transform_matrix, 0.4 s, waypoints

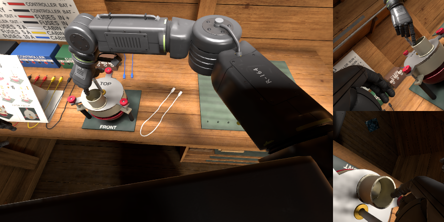R 498 194 1049, 56 6 -83, -66 63 -40, 61, tips 13 -10 103, 13 89 104, 5 37 62, -8 34 55, -18 33 49. L 340 442 1031, 37 -21 -91, -78 45 -42, 32, tips 13 -17 105, 20 -62 105, 5 -61 105, -8 -34 56, -18 -33 50. Base. Camera 118 -6 1444, 49 -8 -87, -15 -99 0
right matrix: -0.499 -0.664 0.557 0.498 -0.775 0.630 0.056 0.194 -0.388 -0.404 -0.828 1.049; gripper: 0.061; thumb: 0.013 -0.010 0.103; index: 0.013 0.089 0.104; middle: 0.005 0.037 0.062; ring: -0.008 0.034 0.055; little: -0.018 0.033 0.049
left matrix: -0.499 -0.785 0.367 0.340 -0.866 0.452 -0.213 0.442 0.001 -0.425 -0.905 1.031; gripper: 0.032; thumb: 0.013 -0.017 0.105; index: 0.020 -0.062 0.105; middle: 0.005 -0.061 0.105; ring: -0.008 -0.034 0.056; little: -0.018 -0.033 0.050
base: 0.000 0.000 0.000

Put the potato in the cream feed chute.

right matrix: -0.495 -0.663 0.562 0.497 -0.780 0.624 0.050 0.193 -0.384 -0.413 -0.826 1.011; gripper: 0.060; ring: -0.008 0.033 0.055; little: -0.018 0.033 0.050
left matrix: -0.500 -0.785 0.367 0.341 -0.866 0.452 -0.213 0.441 0.001 -0.424 -0.906 1.031; thumb: 0.013 -0.017 0.104
